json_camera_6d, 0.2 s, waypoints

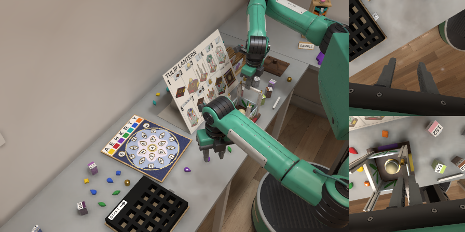R 323 -133 1508, 1 69 72, 62 -57 54, 8. L 127 131 1130, 2 69 72, 97 -18 15, 40. Base. Camera 1176, -1 -68 -73
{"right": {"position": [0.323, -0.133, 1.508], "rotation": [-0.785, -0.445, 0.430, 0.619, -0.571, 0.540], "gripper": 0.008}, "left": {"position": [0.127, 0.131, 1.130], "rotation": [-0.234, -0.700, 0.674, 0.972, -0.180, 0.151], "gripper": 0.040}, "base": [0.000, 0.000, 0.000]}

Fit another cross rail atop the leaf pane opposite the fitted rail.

{"right": {"position": [0.324, -0.120, 1.521], "rotation": [-0.785, -0.445, 0.430, 0.619, -0.571, 0.539], "gripper": 0.000}, "left": {"position": [0.128, 0.131, 1.130], "rotation": [-0.239, -0.704, 0.669, 0.971, -0.184, 0.153], "gripper": 0.040}, "base": [0.000, 0.000, 0.000]}
